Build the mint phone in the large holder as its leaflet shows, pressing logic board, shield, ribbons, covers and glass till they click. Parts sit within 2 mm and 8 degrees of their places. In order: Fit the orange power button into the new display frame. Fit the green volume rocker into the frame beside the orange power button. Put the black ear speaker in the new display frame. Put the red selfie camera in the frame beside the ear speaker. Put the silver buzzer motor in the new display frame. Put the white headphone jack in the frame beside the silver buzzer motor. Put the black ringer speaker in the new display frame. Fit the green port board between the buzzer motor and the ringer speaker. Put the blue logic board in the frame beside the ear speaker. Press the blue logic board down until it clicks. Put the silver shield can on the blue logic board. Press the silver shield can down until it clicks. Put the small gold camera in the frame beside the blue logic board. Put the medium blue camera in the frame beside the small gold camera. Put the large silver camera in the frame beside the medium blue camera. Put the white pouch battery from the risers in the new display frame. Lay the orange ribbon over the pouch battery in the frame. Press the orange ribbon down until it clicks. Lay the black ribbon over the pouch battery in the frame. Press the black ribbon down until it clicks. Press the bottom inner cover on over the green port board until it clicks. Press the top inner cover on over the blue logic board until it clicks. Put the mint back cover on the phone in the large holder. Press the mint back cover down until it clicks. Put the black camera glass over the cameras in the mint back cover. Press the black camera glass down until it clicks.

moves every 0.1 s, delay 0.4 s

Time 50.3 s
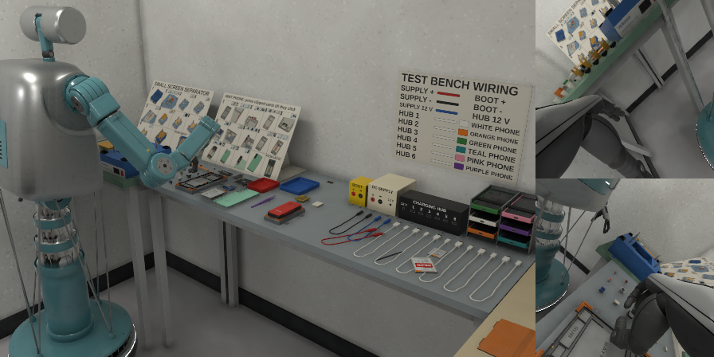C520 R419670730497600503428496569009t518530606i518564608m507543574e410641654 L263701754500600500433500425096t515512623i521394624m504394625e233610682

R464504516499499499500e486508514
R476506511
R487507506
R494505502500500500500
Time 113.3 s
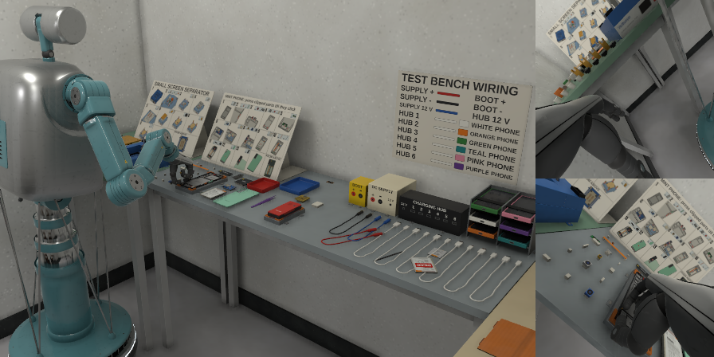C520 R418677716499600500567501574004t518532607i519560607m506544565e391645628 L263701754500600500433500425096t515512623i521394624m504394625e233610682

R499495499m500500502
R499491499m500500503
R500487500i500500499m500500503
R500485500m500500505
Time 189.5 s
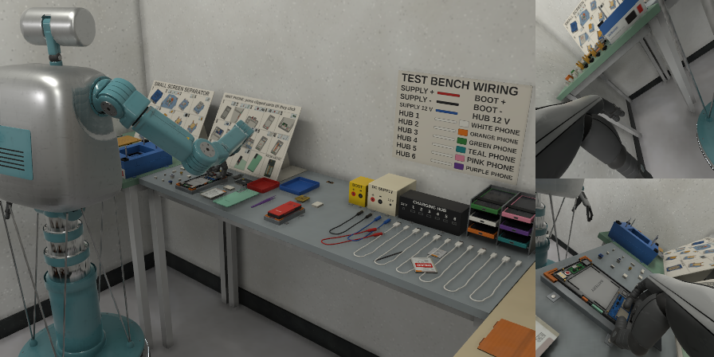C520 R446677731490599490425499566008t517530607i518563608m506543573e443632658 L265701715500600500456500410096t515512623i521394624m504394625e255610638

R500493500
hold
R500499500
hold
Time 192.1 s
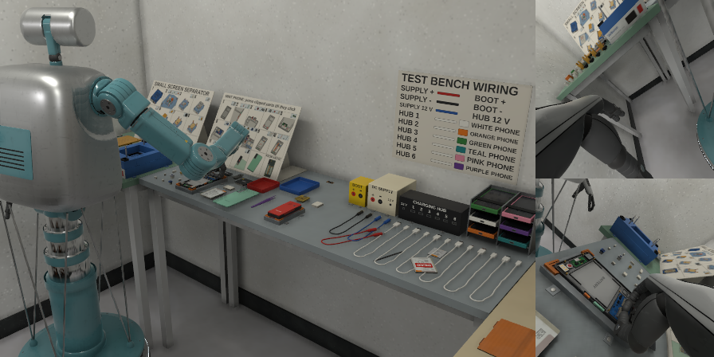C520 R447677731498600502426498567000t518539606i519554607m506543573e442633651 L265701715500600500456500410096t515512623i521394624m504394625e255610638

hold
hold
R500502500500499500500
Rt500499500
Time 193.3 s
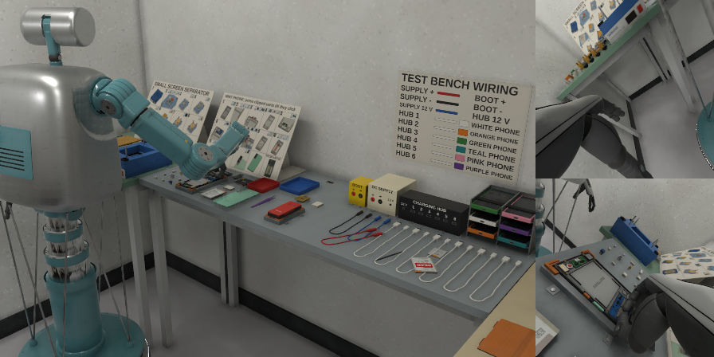C520 R447677731498600502425497566000t517537606i519556608m506544575e442633652 L265701715500600500456500410096t515512623i521394624m504394625e255610638

R500504499500502500500
R500505499500500500500
R500507499
R500508499
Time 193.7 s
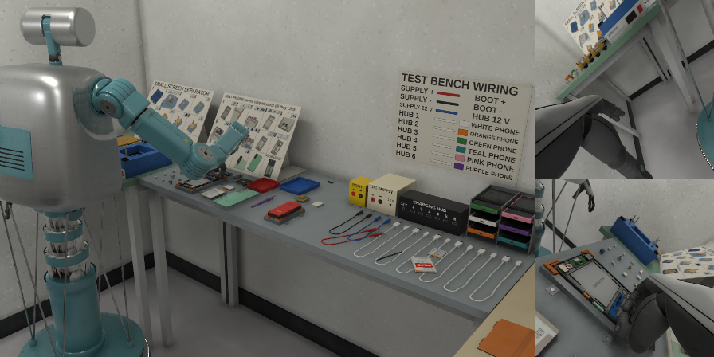C520 R447677731498600501425498566000t518537606i519556608m506544575e442633652 L265701715500600500456500410096t515512623i521394624m504394625e255610638

R500510499i500501501
R501511499
R500511499i500500502
R500512499
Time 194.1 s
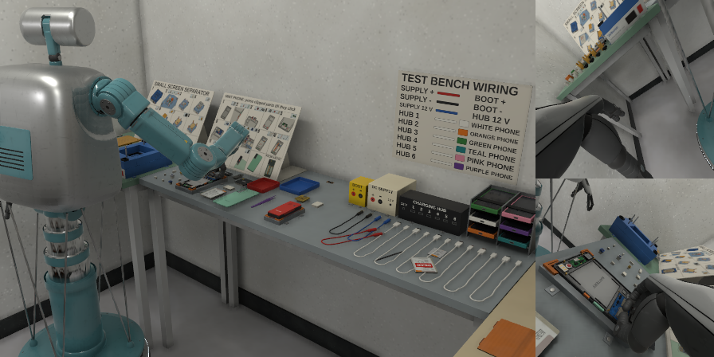C520 R447677731498600502426497567000t518538606i518557608m506544575e442633651 L265701715500600500456500410096t515512623i521394624m504394625e255610638

hold
Rt499500502
Ri499500503
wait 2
R501507499t500498502i499502503
R500502499i499503503
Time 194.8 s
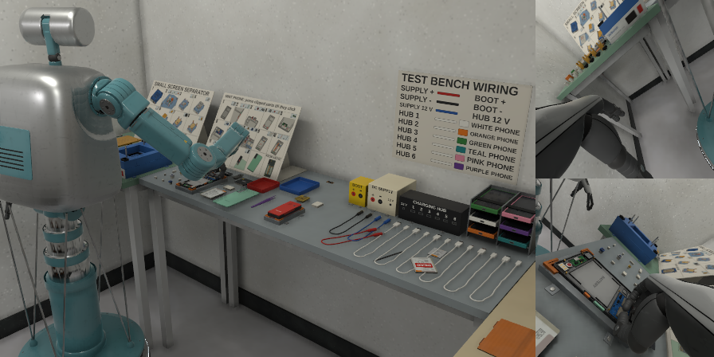C520 R447678731498600503426497567000t518537606i519557607m506544575e442634651 L265701715500600500456500410096t515512623i521394624m504394625e255610638

R500497500
R500491500i499504502
R500485500i499503501
R500483500t500500499i500500499
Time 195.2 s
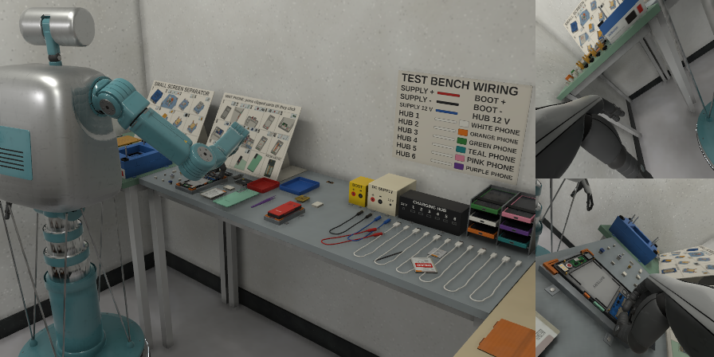C520 R447678731498600502426497567000t518537606i519556608m506544575e442634651 L265701715500600500456500410096t515512623i521394624m504394625e255610638

R500489500i501499498
hold
Ri500499499
hold
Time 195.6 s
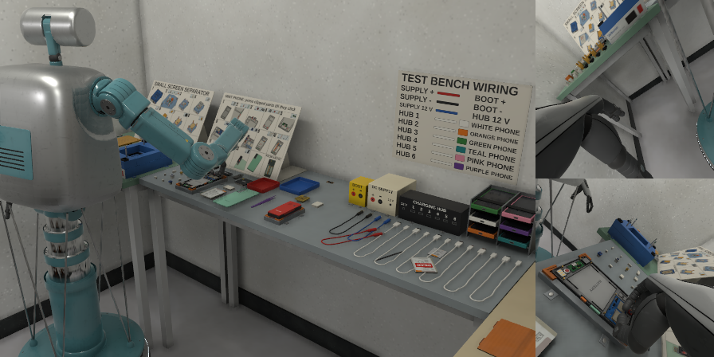C520 R447673731498600502426498567001t518535608i518560610m506544575e443633651 L265701715500600500456500410096t515512623i521394624m504394625e255610638

Rt500497500i499503500
R496500502500505500500
R492499505500511500500t500497500
R485499508499518500500
R480500511499525500500
R477500513500531499500
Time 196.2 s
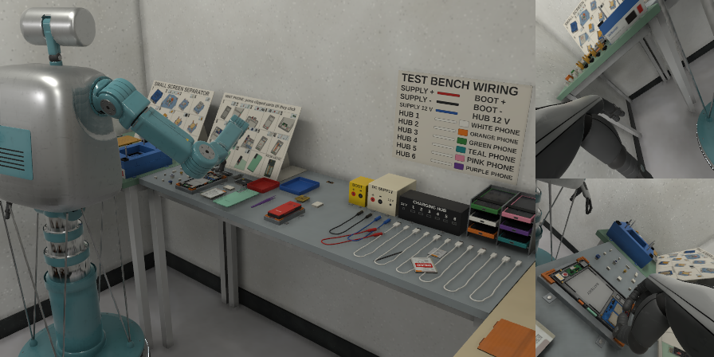C520 R447671731498600502426497567000t518536606i518558608m506544575e444632651 L265701715500600500456500410096t515512623i521394624m504394625e255610638

R475500514500533499500
R474500514500534500500e476522501
R474500515500535500500e470525508
R474500515500535500500e466525514
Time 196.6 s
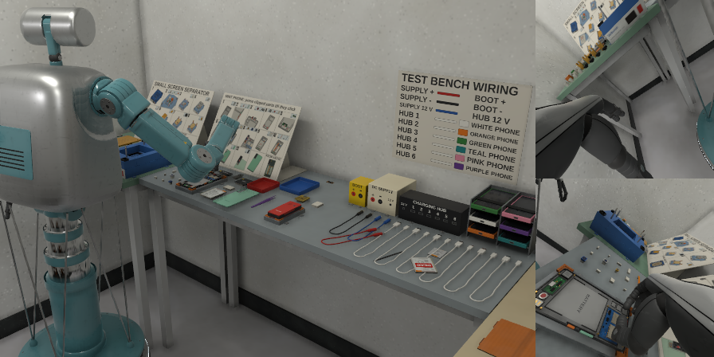C520 R441671734499600501445499583005t518533606i518561608m506544575e441635647 L265701715500600500456500410096t515512623i521394624m504394625e255610638

R474500515500535500500
R475500515500535500500
R475500514500534500500
R477501513500531500500
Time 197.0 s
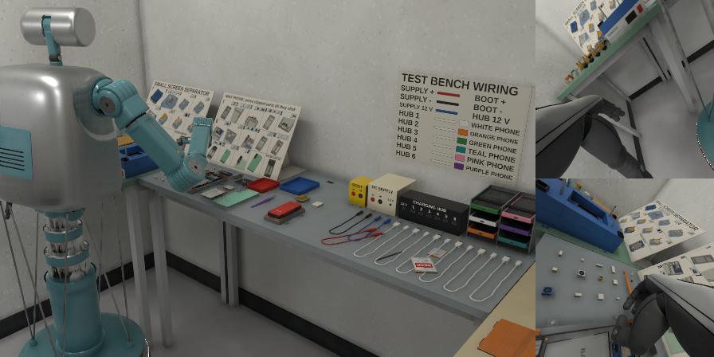C520 R430671740500600500491500600005t518533606i518561608m506544575e431643647 L265701715500600500456500410096t515512623i521394624m504394625e255610638

R481503511499527499500e472507525
R487505508499518499500e487502517
R492505505500510499500e497500508
hold
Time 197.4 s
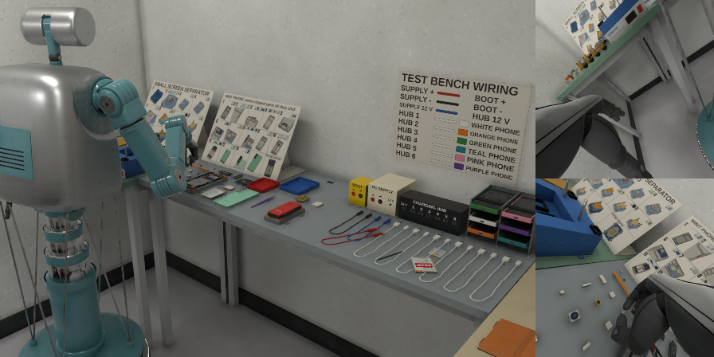C520 R419671746499600500541500591005t518533606i518561608m506544575e415652657 L265701715500600500456500410096t515512623i521394624m504394625e255610638

R499501500500501500500
hold
hold
hold
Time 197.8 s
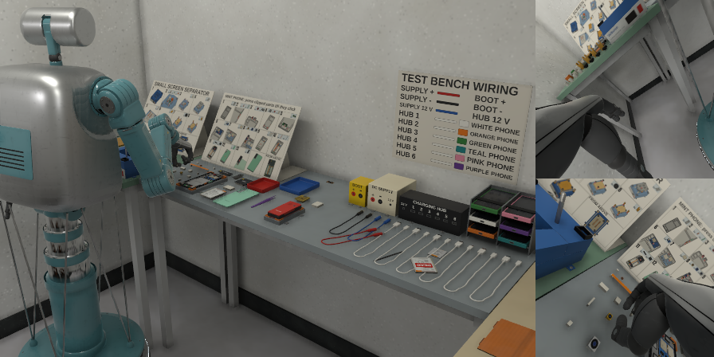C520 R413672750500600500565500576005t518533606i518561608m506544575e407654665 L265701715500600500456500410096t515512623i521394624m504394625e255610638

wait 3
R497508502500502500500
R495515505500503500500e499500501
R495515504e501499500
R499511501500501500500e501500498
R500508500
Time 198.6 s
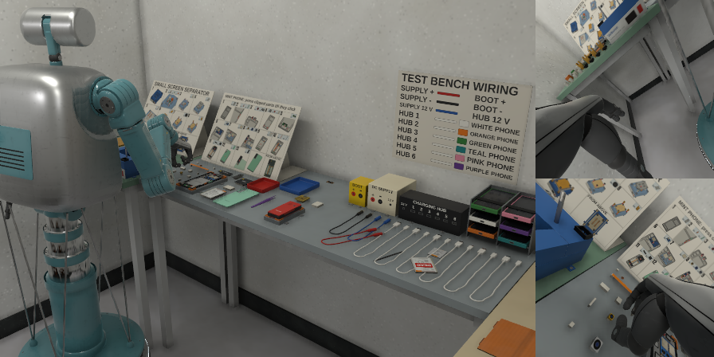C520 R413673750500600500566500575005t518533606i518561608m506544575e407654665 L265701715500600500456500410096t515512623i521394624m504394625e255610638

R500506500
hold
hold
R500500500
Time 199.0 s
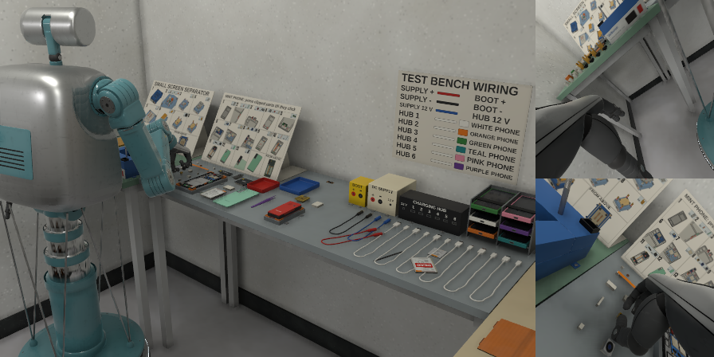C520 R412678751500600500568500573005t518533606i518561608m506544575e407654664 L265701715500600500456500410096t515512623i521394624m504394625e255610638

hold
Rt500503500i500497500
Rt500505500i501495500
Ri501494500
Ri501494500
Rt500497500i500497499
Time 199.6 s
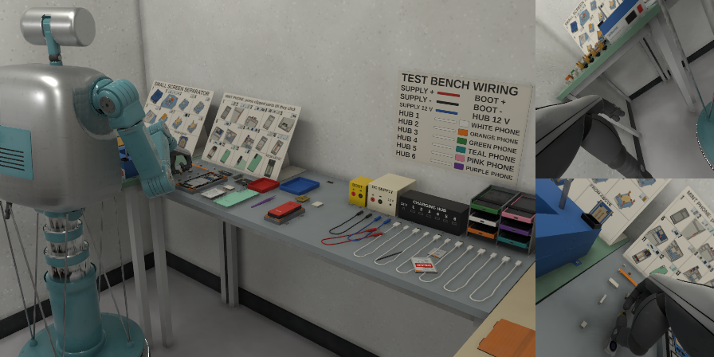C520 R412680751500600500568500573005t518533606i518561608m506544575e407654664 L265701715500600500456500410096t515512623i521394624m504394625e255610638

Rt500499499i500498498m500500499
Rt500501498i500497497m500500497
hold
Rt501504498m500500497
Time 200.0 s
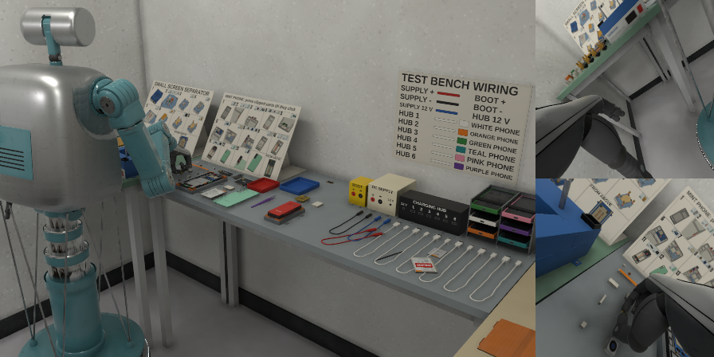C520 R412680751500600500568500573000t518536607i519556609m506544575e407654664 L265701715500600500456500410096t515512623i521394624m504394625e255610638

Rm500500497
Rm500500497
Ri500497499m500500497
R500497500m500500497
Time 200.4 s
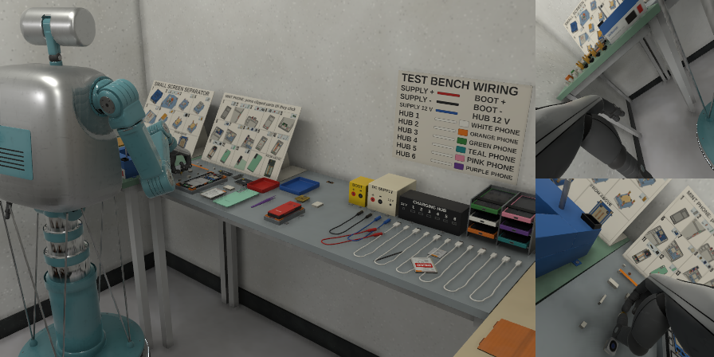C520 R412680751500600500568500573000t517535606i519555607m506544572e407654664 L265701715500600500456500410096t515512623i521394624m504394625e255610638

R500493500
R500488500m500500497
R500486500
R500487500
